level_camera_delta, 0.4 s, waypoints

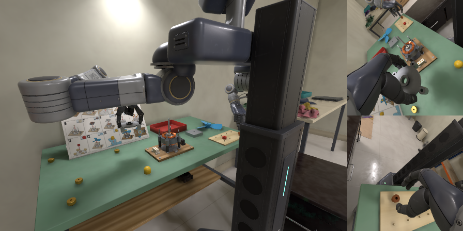R 394 321 926, 0 100 -3, 12 -3 -99, 45, tips 15 17 124, 24 77 126, 7 77 126, -10 41 66, -22 39 59. L -199 219 698, -1 100 0, -87 -1 -49, 74, tips 15 -1 124, 24 -89 125, 6 -91 125, -10 -42 56, -22 -42 51. Base. Camera 388, 0 26 97, 100 2 0

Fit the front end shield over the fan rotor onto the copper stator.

R500500501500500500499t500500500i500500500m500499500r500500500l500500499 L644449557501490499485t500482501i499509500m500509500r500500500l500500500 B500500500
